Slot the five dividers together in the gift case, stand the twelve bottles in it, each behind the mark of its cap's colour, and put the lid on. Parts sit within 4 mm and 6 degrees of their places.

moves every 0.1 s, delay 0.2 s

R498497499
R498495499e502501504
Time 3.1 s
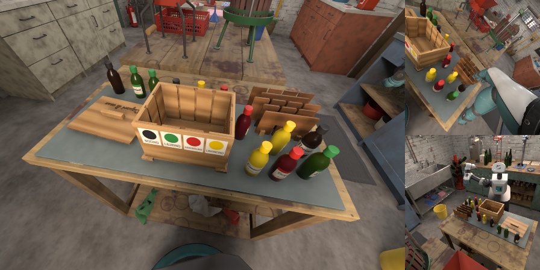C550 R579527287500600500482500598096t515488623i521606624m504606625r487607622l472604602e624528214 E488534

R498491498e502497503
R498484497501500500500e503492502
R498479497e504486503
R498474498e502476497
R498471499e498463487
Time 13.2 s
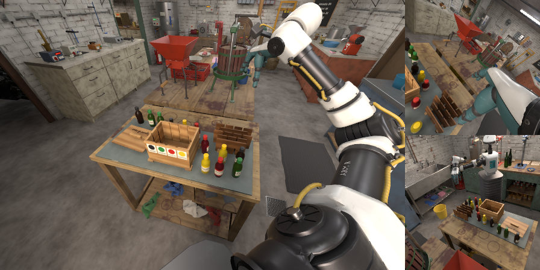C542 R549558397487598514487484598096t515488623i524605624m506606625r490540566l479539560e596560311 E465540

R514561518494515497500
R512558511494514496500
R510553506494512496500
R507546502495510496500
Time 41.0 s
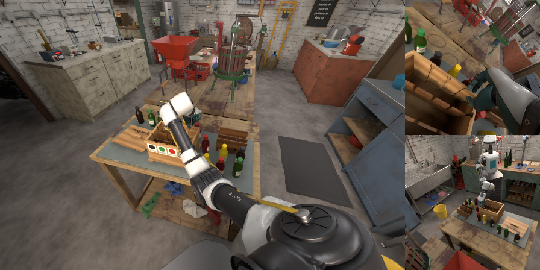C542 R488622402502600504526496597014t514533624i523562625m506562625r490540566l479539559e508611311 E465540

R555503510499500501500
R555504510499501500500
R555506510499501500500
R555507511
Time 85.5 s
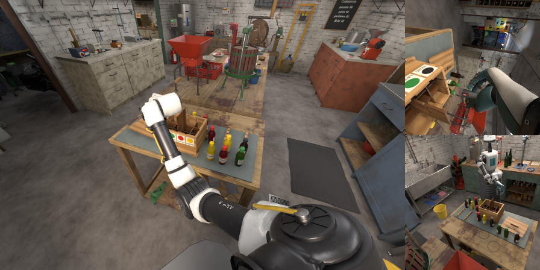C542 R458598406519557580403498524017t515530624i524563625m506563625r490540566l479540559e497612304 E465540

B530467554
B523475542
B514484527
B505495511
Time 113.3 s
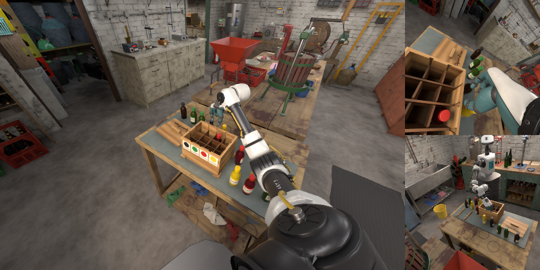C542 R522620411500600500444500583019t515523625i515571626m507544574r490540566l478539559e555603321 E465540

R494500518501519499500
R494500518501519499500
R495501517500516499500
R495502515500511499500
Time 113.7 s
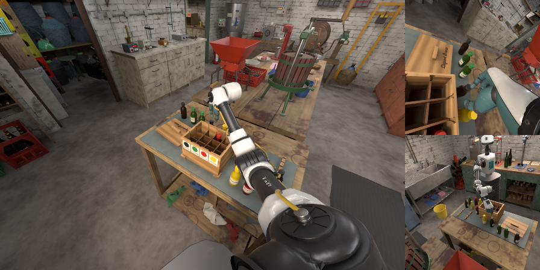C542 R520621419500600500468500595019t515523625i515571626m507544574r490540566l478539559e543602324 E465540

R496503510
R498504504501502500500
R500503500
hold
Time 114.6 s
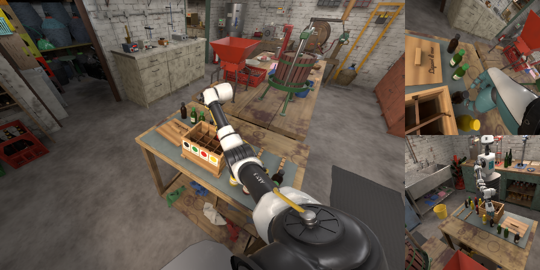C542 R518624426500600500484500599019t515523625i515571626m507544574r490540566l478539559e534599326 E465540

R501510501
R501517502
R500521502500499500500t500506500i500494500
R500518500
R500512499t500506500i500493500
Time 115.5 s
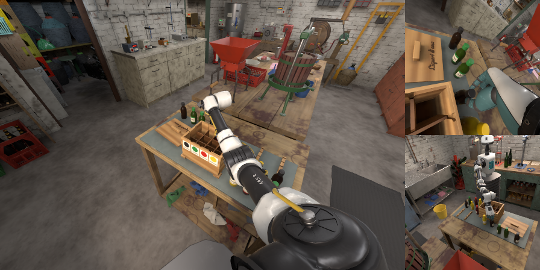C542 R518634427500600500483500599010t515529625i515564626m507544574r490540566l478539559e533600325 E465540

Rt502519494i503483493
Rm500500497r500500497
Rm500500497r500500497l501500498
R499495499m500500497l501501498
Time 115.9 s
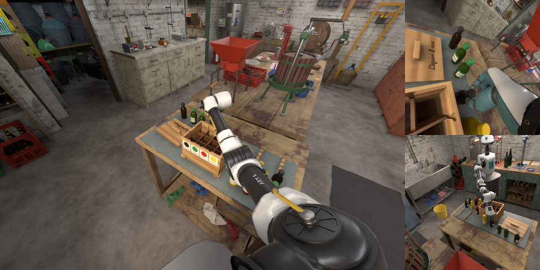C542 R518634427500600500483500599009t515529624i515562625m507544572r490540564l479539557e533600325 E465540

R499489499m500500497r500500497l500500498
R499476499500501500500m500500497r500500497l500500498
R500461498501502500500
R500448498501506500500m500500497r500501497l500501498
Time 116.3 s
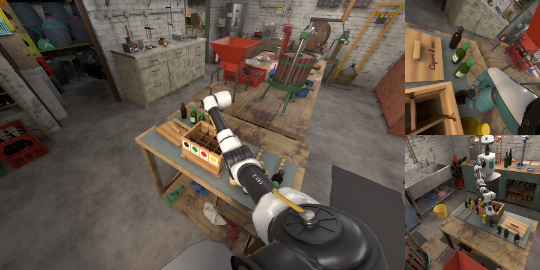C542 R518633427500600499483501599009t515530624i516563625m507544568r490540561l479540555e533600325 E465540

R499444497500510500500
R497442494500513500500m500500497l500501498
R494443490500514500500
R489447483500514500500m500501498r499501499l500501499
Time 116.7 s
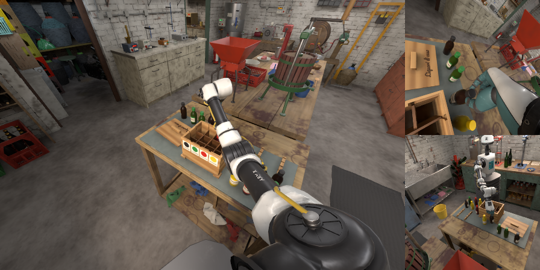C542 R518616427500600500491500600009t515530624i516563625m507544565r490541557l479540552e531595328 E465540

R484452476500514500500
R478462467500514499500
R473475461500514499500r500502499
R471490458499514500500
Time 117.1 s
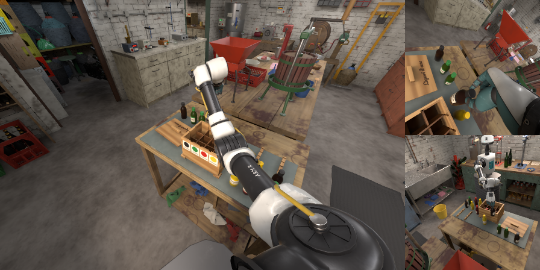C542 R514596421500600500511500599009t515530624i516563625m507545563r490542556l478541551e524590330 E465540

R472501458499513500500
R476506464499510500500
R481509472499506500500
R488508482
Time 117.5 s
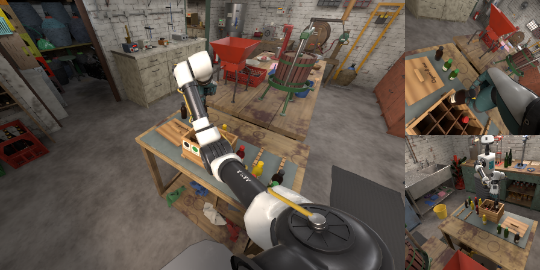C542 R504590406500600501530499595009t515530624i516563625m507545562r490543556l478542551e513595325 E465540

R493506490
R497502495
R499500497
hold
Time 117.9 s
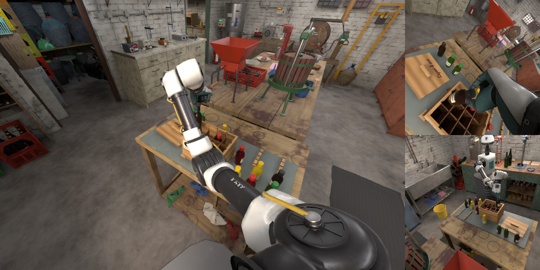C542 R498594399500600500535500594009t515530624i516563625m507545562r490543556l478542551e508600320 E465540

hold
hold
hold
R499503498500501499500
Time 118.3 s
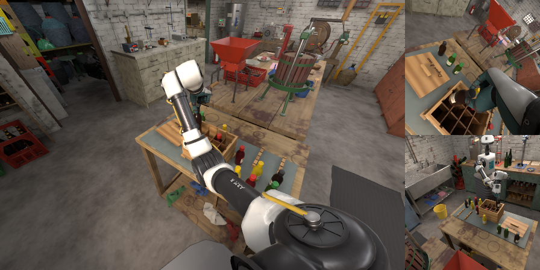C542 R498595398500600500535500594009t515530624i516563625m507545562r490543556l478542551e508600320 E465540

R499510498
R499520499
R499525499
R499526499
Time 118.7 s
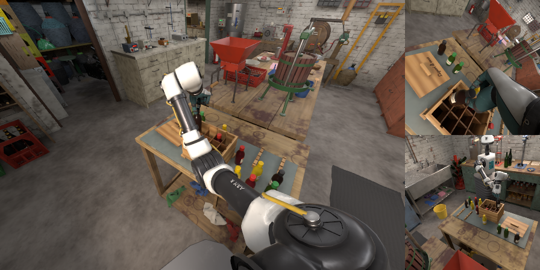C542 R498597398500600500536500593009t515530624i516563625m507545562r490543556l478542551e508601319 E465540

R499524498
R500526498
R500530498
R500535499
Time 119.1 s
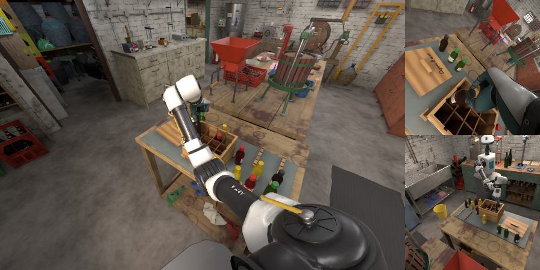C542 R497606398501600500536500593009t515530624i516563625m507545562r490543556l478542551e510607315 E465540

R500537499
R499533498
R499526498
R500517498
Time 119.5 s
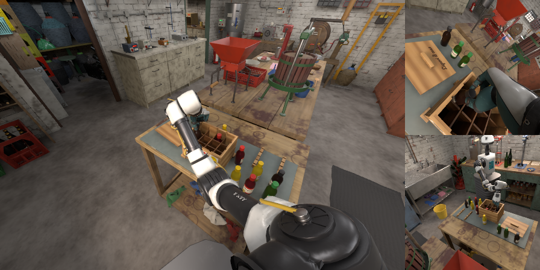C542 R498622398501600500535500594009t515530624i516563625m507545562r490543556l478542551e513614311 E465540

R500511498
R500504499
hold
hold
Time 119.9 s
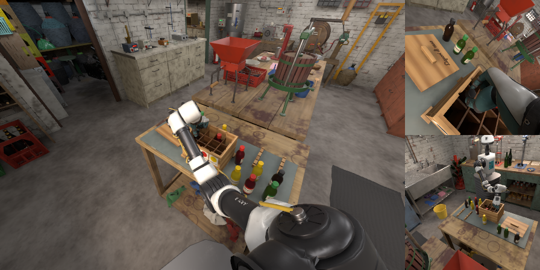C542 R497631398501600500535500594009t515530624i516563625m507545562r490543556l478542551e515617307 E465540

hold
Rt501509498i501492498
Rt500499500i500499500
Rt500498500i500502500
Rt500496500i500504500
Rt500497500
hold
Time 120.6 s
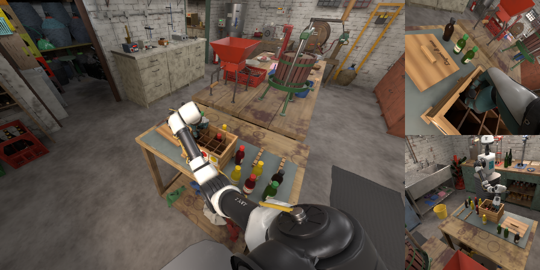C542 R497632398501600500535500594012t515528624i515564626m507545562r490543556l478542551e515617308 E465540

Ri500502500m500499504r500498504l500499503
Rm500498507
R500496498m499499508r500498507l501498506
R500492499m499500506r500500504
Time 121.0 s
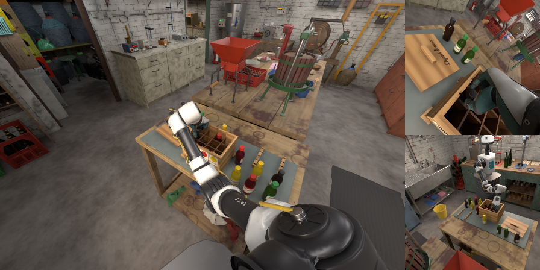C542 R497632398501600500535500594016t515525624i515568626m507545563r490543556l478541551e515617307 E465540

R500483499m500500505r500500504l500500503
R499475499m500500502l500500502
R499469499t500498500i499501500m500500502r500500502
R500470498
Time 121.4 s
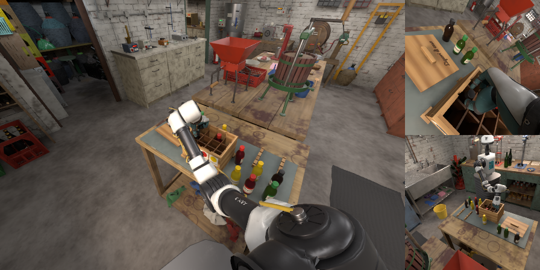C542 R498629398501600500535500594016t515525624i516569626m506543572r490541563l479539557e515616308 E465540

R500474498t500499500r500499501l501500501
R500482499r500499501
R500488499
Rr500500501
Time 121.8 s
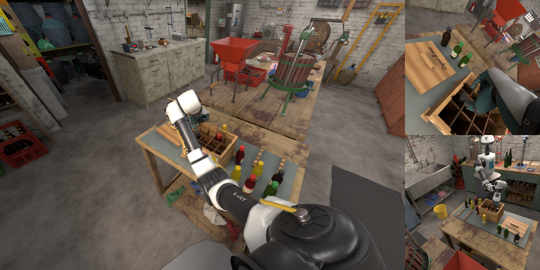C542 R498619398500600500536500593018t515523624i515570626m506543574r490541565l479539559e513612312 E465540

hold
hold
B501502497
B502508489
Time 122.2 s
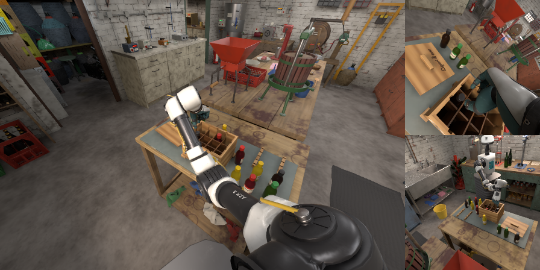C542 R498616398501600500535500594018t515523624i515570626m506543574r490540566l479539559e512611313 E465540

B504518476
B506527464
B509536453
B511542444
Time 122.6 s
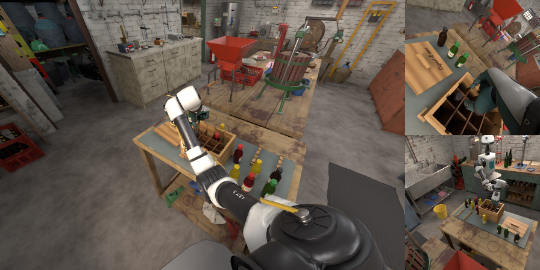C542 R497616398500600499535500594018t515523624i515570626m506543574r490540566l479539559e510611312 E465540

B513548435
R500499500 B514551430
B515554427
B516555426
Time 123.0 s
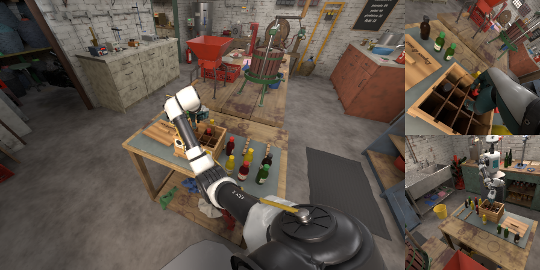C542 R497616398501600500535500594018t515523624i515570626m506543574r490540566l479539559e511611313 E465540

B516555426
B515552429
B513548434
B512543440
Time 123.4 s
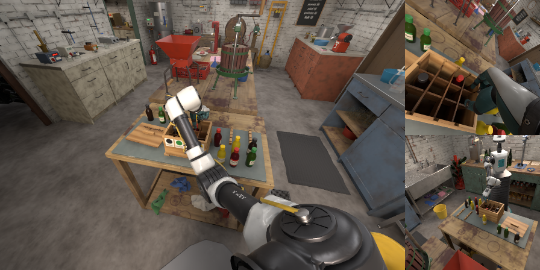C542 R497616399501600500535500594018t515523624i515570626m506543574r490540566l479539559e512611313 E465540

B510537449
B507530459
B505522471
B503512484
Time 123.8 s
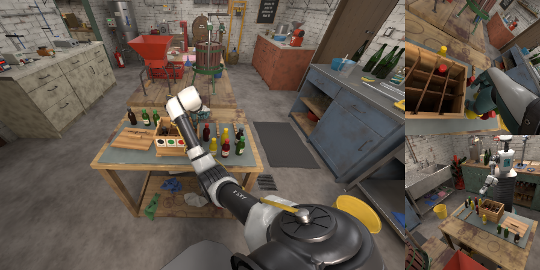C542 R498616399501600500535500593018t515523624i515570626m506543574r490540566l479539559e513611313 E465540

hold
hold
hold
hold
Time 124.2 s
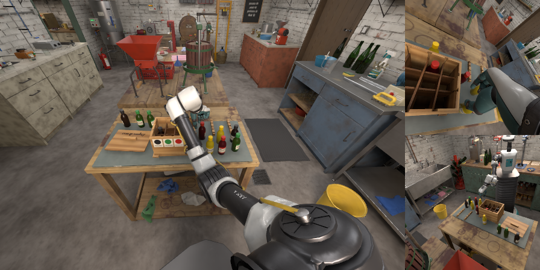C542 R498616399501600500535500594018t515523624i515570626m506543574r490540566l479539559e514611313 E465540

hold
hold
hold
hold
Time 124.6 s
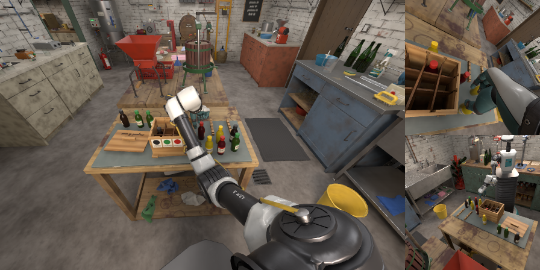C542 R497616398500600500535500594018t515523624i515570626m506543574r490540566l479539559e512611312 E465540

hold
hold
hold
R504499497500497500500
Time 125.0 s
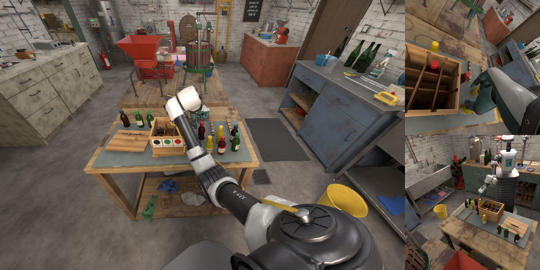C542 R497616398501600500535500594018t515523624i515570626m506543574r490540566l479539559e512611313 E465540

R508500495500494500500
R513502494500488500500
R514502494500484500500
R515503494500481500500
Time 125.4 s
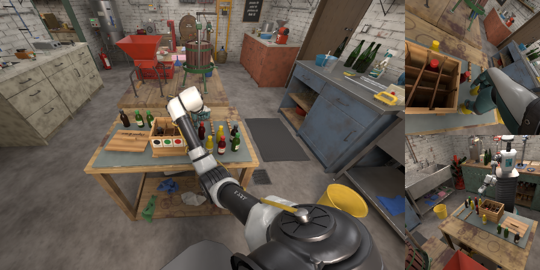C542 R499616398501600500533500594018t515523624i515570626m506543574r490540566l479539559e515612312 E465540

R514503494501481501500
R514503493501481501500
R514503493500481500500
R514503493500481500500
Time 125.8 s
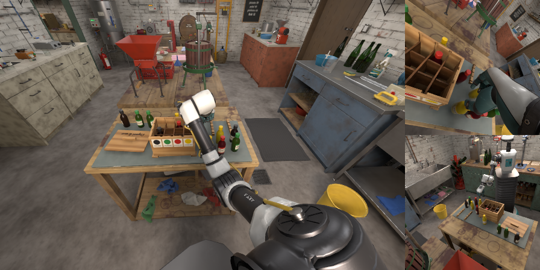C542 R504618396501600500511500599018t515523624i515570626m506543574r490540566l479539559e527617311 E465540

R514503494500481501500
R513504494500483501500
R512504494500486500500
R508504495500492500500
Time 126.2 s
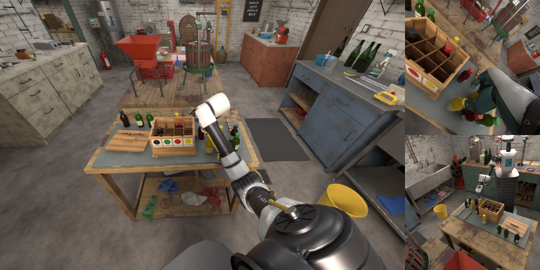C542 R510620394500600500482500598018t515523624i515570626m506543574r490540566l479539559e544617311 E465540

R504504497
hold
R499501499
hold
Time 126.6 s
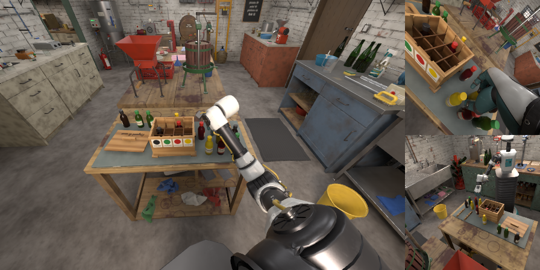C542 R514623392500600500469500595018t515523624i515570626m506543574r490540566l479539559e554616309 E465540

hold
hold
R500503499
R500510498
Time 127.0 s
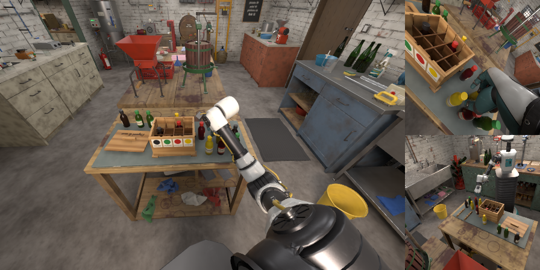C542 R514624392500600500469500595018t515523624i515570626m506543574r490540566l479539559e555616309 E465540

R499518498
R499523498t500505500i500494500
R500519499
R500513499t500505500i500494500
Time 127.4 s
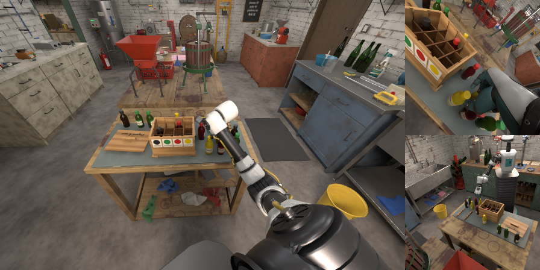C542 R514628392500600500469500595018t515523624i515570626m506543574r490540566l479539559e555618307 E465540

R500505499t500504500i500494500
R499501498t500499500i501494500
Rt501504499i501495499
Rt502511497i502490496m500500498r500500498l500500498
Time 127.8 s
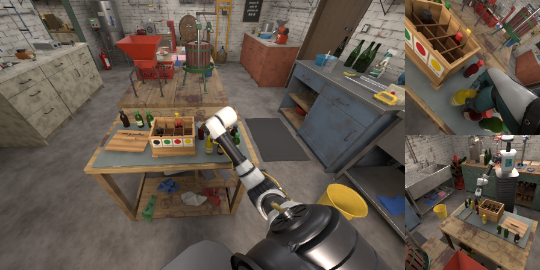C542 R514634392500600500469500595010t515528625i515564626m506543574r490540566l479539559e555620305 E465540

Rt502518495i502485494m500500497r500500497
R500499499t502518495i502484494m500500497l501500497
Rt502518495m500500497r500500497
Rm500500497r500500497l501500498
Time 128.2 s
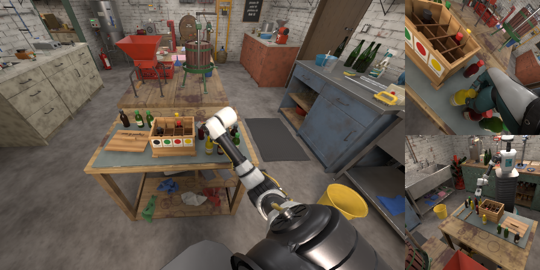C542 R514634392500600500469500595009t515529624i516562625m506544572r490540564l479539558e555620305 E465540

R499497499m500500497r500500497l500500498
R499492499m500500497r500500497l500500498
R499484499500499500500
R499469499500494501500m500500497r500501497l500501498
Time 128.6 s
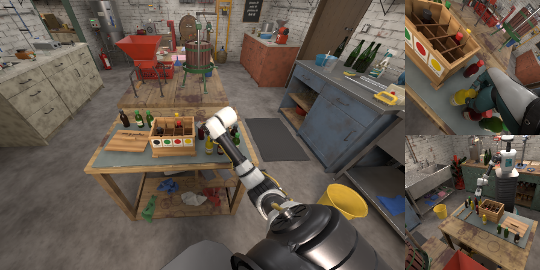C542 R514634392500600500469500595009t515529624i515562625m506544568r490540561l479539555e555620305 E465540

R498457499500489501500
R496448499501485500500m500500497l500501498
R492445500501482500500m500501498r499501498
R486445500500480500500
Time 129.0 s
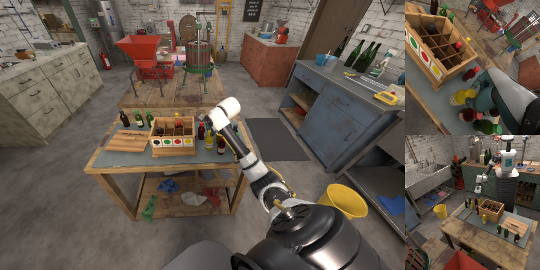C542 R513622392500600500460500591009t515529624i515562625m506544565r490541558l479540553e557615309 E465540

R480448501500480500500
R471453502500481500500m500500499r500502499l500501499
R463461503500482500500
R457473503500485500500
